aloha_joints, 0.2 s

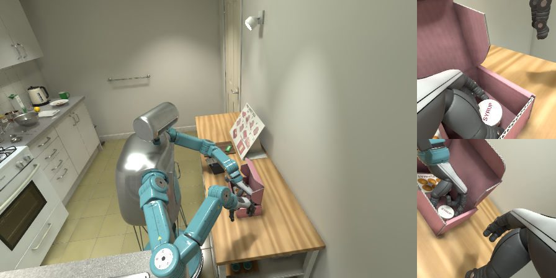R joints 54 79 -34 133 70 -73 36, 440 -303 130, 0 0 -100, 97 25 0, 66, tips 15 6 124, 21 87 126, 4 87 125. L joints 73 2 -76 82 49 -57 66, 496 -175 26, -25 -44 -86, -92 38 7, 35, tips 14 -12 124, 15 -81 125, 6 -43 73. Torso joints 259. Base. Camera 268 -893 911, 7 85 -52, 99 -13 -6
[1.275, 0.036, -1.319, 1.427, 0.853, -0.992, 1.147, 0.36, 0.014, -0.012, 0.124, 0.015, -0.081, 0.125, 0.006, -0.043, 0.073, 0.940, 1.381, -0.594, 2.325, 1.223, -1.272, 0.637, 0.69, 0.015, 0.006, 0.124, 0.021, 0.087, 0.126, 0.004, 0.087, 0.125, 0.259, 0.000, 0.000, 0.000]

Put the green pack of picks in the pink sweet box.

[1.310, 0.036, -1.292, 1.455, 0.878, -1.040, 1.156, 0.37, 0.015, -0.013, 0.124, 0.015, -0.081, 0.125, 0.006, -0.043, 0.074, 0.940, 1.381, -0.595, 2.326, 1.223, -1.272, 0.637, 0.69, 0.015, 0.006, 0.124, 0.021, 0.087, 0.126, 0.004, 0.088, 0.125, 0.259, 0.000, 0.000, 0.000]
